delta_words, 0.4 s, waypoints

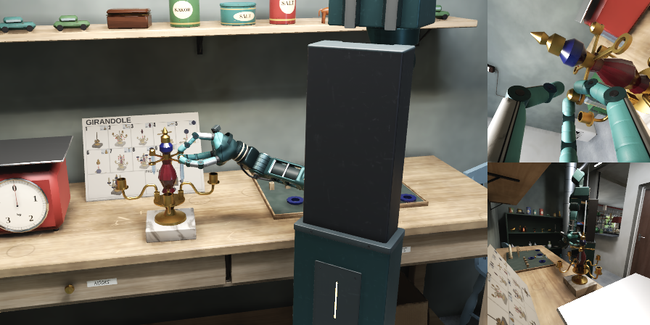R -182 501 1463, -96 6 -26, 8 99 -6, 18, tips 0 -16 151, 15 9 153, -16 9 152. Base. Camera 761, 0 34 94, 100 1 0

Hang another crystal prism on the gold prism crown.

R right 0 open 10t500493502i505503500m496502500 B500500500
